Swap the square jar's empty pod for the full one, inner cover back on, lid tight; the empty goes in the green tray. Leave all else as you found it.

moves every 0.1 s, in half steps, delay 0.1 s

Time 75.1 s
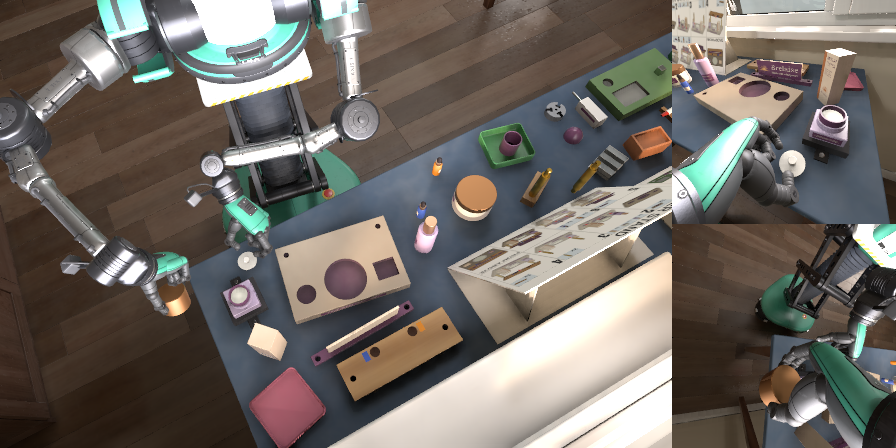C566 R406729313507589454510545589051t515513624i524579625m506580626r490543556l478541551e348669372 L438752343481585451407500536021t516480607i517431608m507456574r490460566l479461559e500718410

Lt500499500i500499500m499500500r500500501l500499500
Li500498501r500500501l500500501
Lt501498500m500500501
Lt500498499i500503499r500500499l500500499
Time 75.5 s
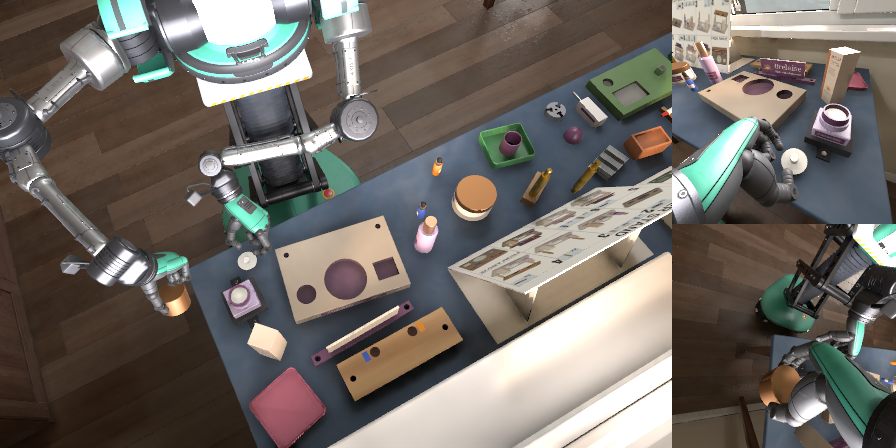C566 R406729313507589454510545589051t515513624i524579625m506580626r490543556l478541551e348669372 L438752345482585450406500534017t516477606i518433607m506456573r490460565l479460559e500718410

Lt501498500i499500500r500501500l501500500
Lr500501500
Li500498501r500500501l500500501
hold
L501500498
L498508485
L494516471
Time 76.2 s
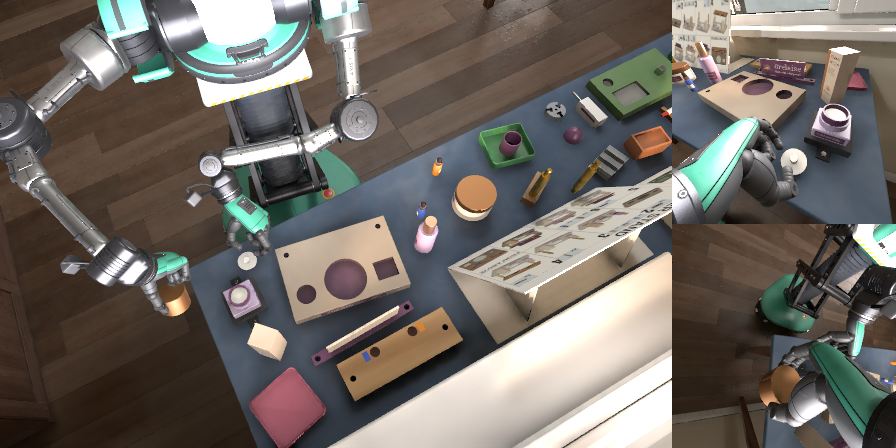C566 R406729313507589454510545589051t515513624i524579625m506580626r490543556l478541551e348669372 L438752344482585450406500534015t518474607i517432608m506456574r490460567l478461560e500718410

Rt503520497m500489497 L494520477
L497522489
hold
L499504502
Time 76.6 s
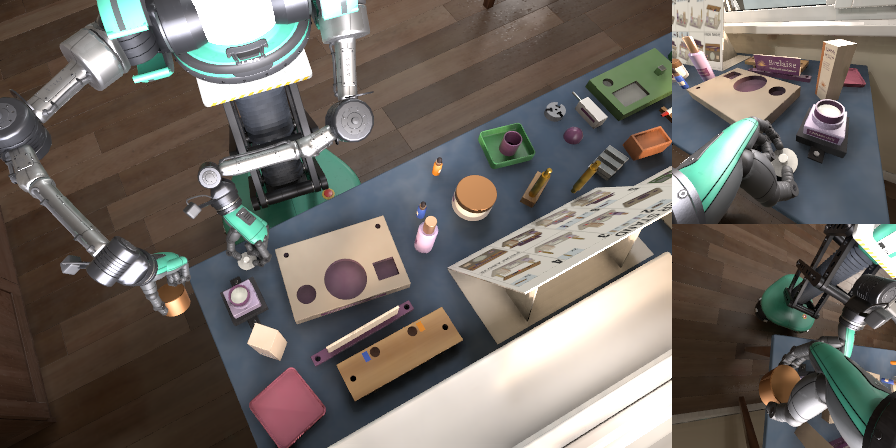C566 R406729313507589454510545589051t516513624i524579625m506580625r490543556l478541551e348669372 L437756340482585450406500534015t518474607i517432608m506456574r490460567l478461560e497718410

Lt500497500i500503500
Rt500521497 Lt500495500i500505500
hold
Li500505500
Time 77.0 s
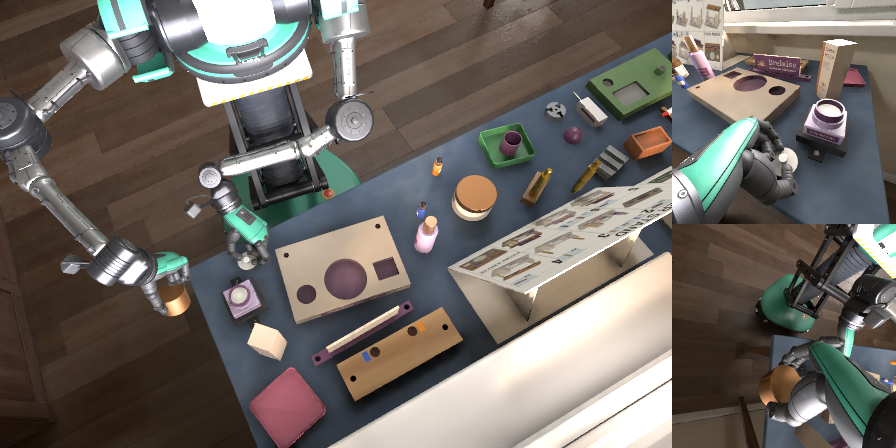C566 R406729313507589454510545589051t516513624i524579625m506580625r490543556l478541551e348669372 L437757340482585450406500534010t518471606i518435607m506456574r490460567l478461560e497718410

Li500504501
Lt499498500i500504501
Lt499498500i500505500
Li501505500
Lt500500499i500501500r500500499
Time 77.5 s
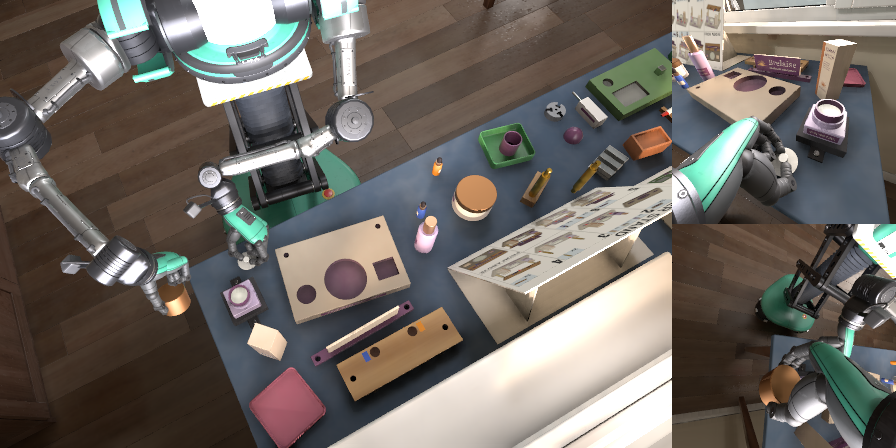C566 R406728313507588454510545589051t516513624i524579625m506580625r490543556l478541551e348669372 L437757340482585450406500534005t518468607i518441608m506456574r490460567l478461560e497718410

Lt500498499i500502499m500500499r500500498l500500498
Lt500496498i500502498m500500497r500500497l501500497
Lt500495498i500504498r500500497
Rt499521497 Li501504499m500500497r500500497l501499497
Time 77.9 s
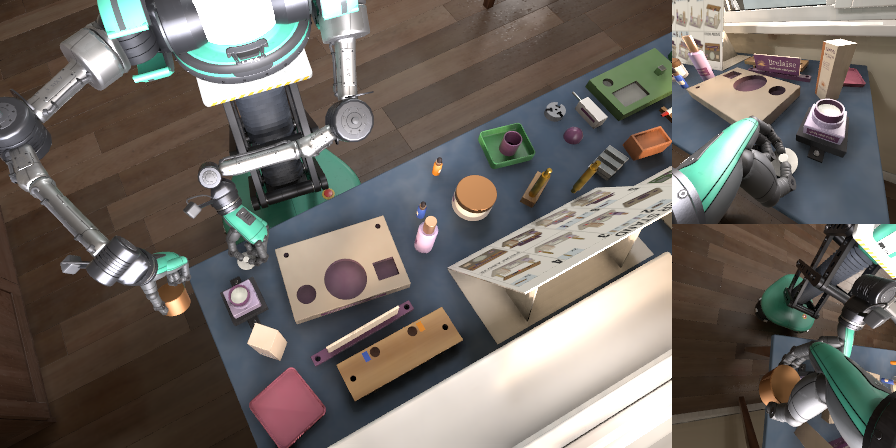C566 R406729313507589454510545589051t516513624i524579625m506580625r490543556l478541551e348669372 L437757340482585450406500534004t518468606i518442608m507456573r490460565l479461558e497718410

Lt500497499m500500497r500500497
Lm500500497r500500497l500500498
Lm500500497r500500497l500500498
L500492500
